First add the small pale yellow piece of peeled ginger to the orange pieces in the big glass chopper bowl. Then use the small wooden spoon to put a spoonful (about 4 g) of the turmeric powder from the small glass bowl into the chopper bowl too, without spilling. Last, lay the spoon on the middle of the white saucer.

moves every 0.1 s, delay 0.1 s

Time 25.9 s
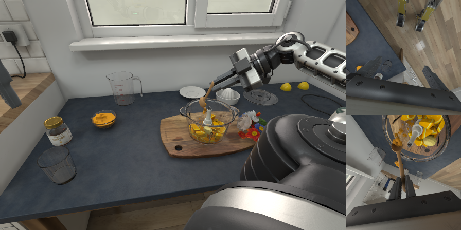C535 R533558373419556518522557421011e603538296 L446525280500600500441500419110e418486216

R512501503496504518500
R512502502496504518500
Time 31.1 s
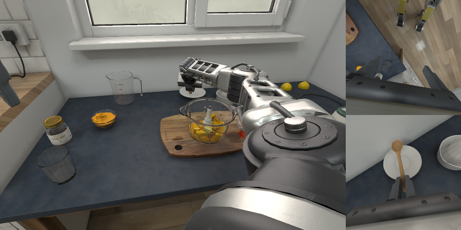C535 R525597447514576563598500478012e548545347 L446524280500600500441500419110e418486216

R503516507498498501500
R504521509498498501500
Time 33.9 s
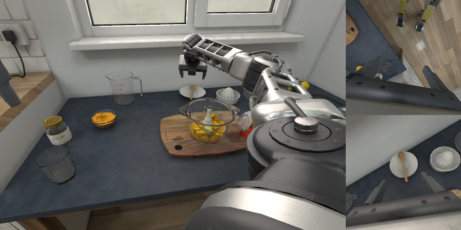C535 R525577441511578561598500482090e556538346 L446524280500600500441500419110e418486216

hold
hold
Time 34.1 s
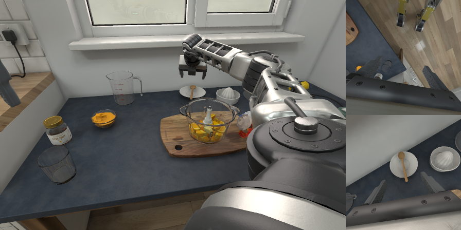C535 R525577441511578561598500482090e556538346 L446524280500600500441500419110e418486216

hold
hold
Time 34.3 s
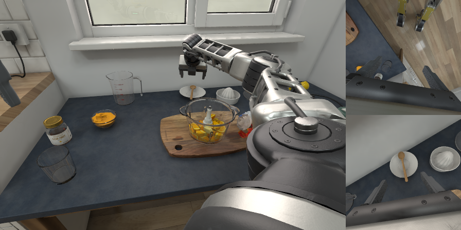C535 R525577441511578561598500482090e556538346 L446524280500600500441500419110e418486216

done
